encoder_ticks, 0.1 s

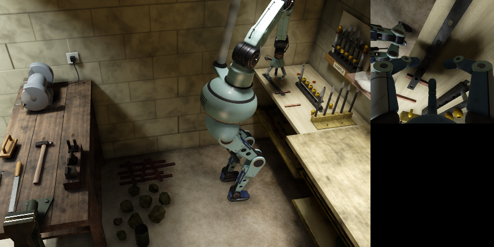R joints -38 37 118 -23 20 56, 303 254 757, 0 -4 -100, 100 5 0, 49, tips 0 -35 139, 27 16 133, -27 16 133. Torso joints 242. Base. Camera -709 -1612 1963, 16 77 -62, 98 -20 0
1620,2468,3395,1790,2279,2687,49,0,-35,139,27,16,133,-27,16,133,242,0,0,2048

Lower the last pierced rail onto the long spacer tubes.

1620,2470,3395,1790,2275,2687,49,0,-33,135,29,16,133,-29,16,133,242,0,0,2048
